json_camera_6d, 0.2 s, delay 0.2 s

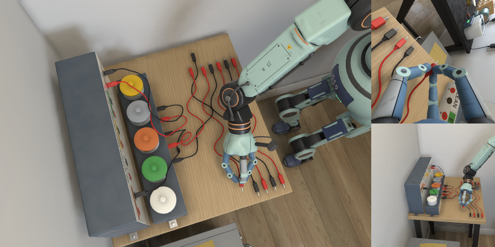R 157 157 943, 9 93 35, -84 26 -48, 7, tips 0 -13 146, 6 4 143, -12 7 146. Camera 1026, -2 -33 -94
{"arm": {"position": [0.157, 0.157, 0.943], "rotation": [0.539, 0.252, -0.804, -0.838, 0.259, -0.481], "gripper": 0.007, "thumb": [0.000, -0.013, 0.146], "index": [0.006, 0.004, 0.143], "middle": [-0.012, 0.007, 0.146]}}

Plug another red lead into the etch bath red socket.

{"arm": {"position": [0.122, 0.136, 0.926], "rotation": [0.271, 0.433, -0.860, -0.933, -0.102, -0.345], "gripper": 0.000, "thumb": [0.000, -0.007, 0.144], "index": [0.006, 0.003, 0.143], "middle": [-0.007, 0.000, 0.143]}}
